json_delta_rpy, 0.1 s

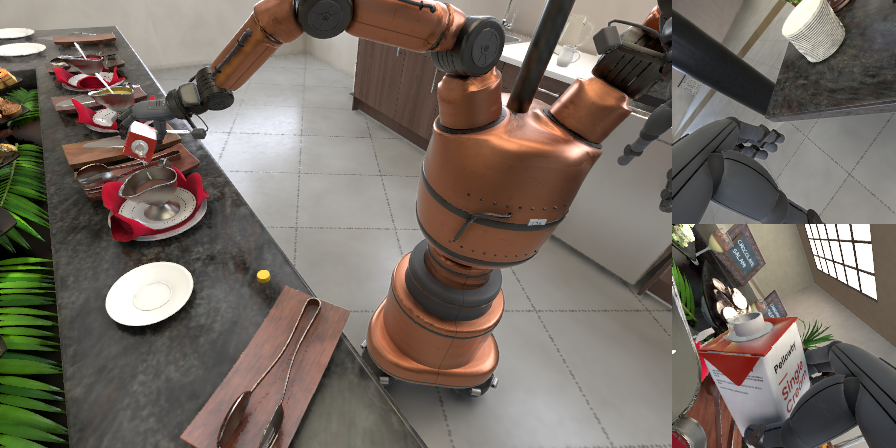R 162 -872 159, -4 -51 -86, 38 -80 46, 50, tips 14 8 104, 18 71 105, 3 71 105, -11 71 102. L 472 -32 357, 0 0 -100, -100 0 0, 81, tips 13 10 103, 18 -89 104, 3 -89 105, -11 -90 102. Camera 860 -376 564, -76 -3 -65, -10 99 6

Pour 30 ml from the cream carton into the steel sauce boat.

{"right": {"position": {"x": 1.4, "y": 0.4, "z": 1.7}, "rotation": {"roll": 2.1, "pitch": -3.4, "yaw": -0.1}, "grip": 0.45}}
